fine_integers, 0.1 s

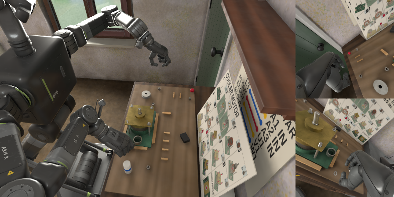R 359 -150 57, 0 0 -100, 100 -7 0, 11, tips 17 28 106, 17 65 108, 6 44 74, -10 40 66, -21 39 60. L 466 284 167, 0 -1 -100, -100 -6 0, 9, tips 17 -30 106, 18 -64 108, 6 -43 74, -10 -40 66, -22 -39 59. Base. Camera 546 -530 744, -13 70 -70, 99 15 -3
35893,-14982,5677,22957,21443,-49,1103,1749,2802,10649,1749,6459,10794,610,4351,7404,-969,4026,6630,-2073,3904,5971,46649,28448,16704,22863,-21469,40,884,1741,-2998,10630,1751,-6423,10810,592,-4342,7358,-1007,-4028,6621,-2178,-3894,5930,0,0,0

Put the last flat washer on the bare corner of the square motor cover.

34998,-14426,3938,23675,20649,-77,865,1745,2977,10584,1764,6256,10726,603,4379,7353,-1056,3985,6600,-2125,3904,5920,46688,28534,16448,22805,-21567,-44,887,1819,-3046,10642,1730,-6386,10793,581,-4364,7393,-1040,-4083,6535,-2154,-3887,5932,-1,-2,0
